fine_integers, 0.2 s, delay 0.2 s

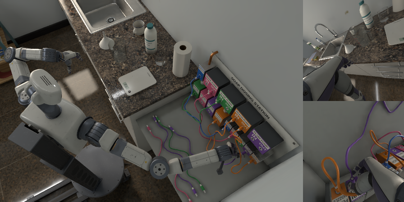R 381 -910 106, 38 -82 -42, 36 55 -75, 13, tips 15 26 124, 15 65 125, 6 43 74, -10 40 66, -21 39 62. L 401 199 272, 0 0 -100, -100 0 0, 96, tips 15 12 123, 21 -106 124, 4 -106 125, -13 -107 122, -28 -104 102. Base. Camera -152 -688 1375, 42 26 -87, 47 -88 -4
38072,-91035,10638,1846,22746,-12634,1350,1501,2590,12445,1493,6550,12519,620,4331,7371,-979,4043,6598,-2134,3877,6202,40149,19858,27158,22222,-22193,-3,9600,1510,1200,12309,2107,-10567,12423,400,-10621,12530,-1252,-10689,12155,-2813,-10439,10221,0,0,0

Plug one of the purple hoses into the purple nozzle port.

38075,-90968,10609,1824,22740,-12665,527,1527,3277,12437,1597,6127,12525,586,4383,7343,-990,4040,6529,-2083,3867,6059,40184,19848,27159,22221,-22197,-6,9600,1510,1197,12309,2107,-10566,12423,400,-10620,12530,-1252,-10689,12155,-2813,-10439,10221,4,-4,1
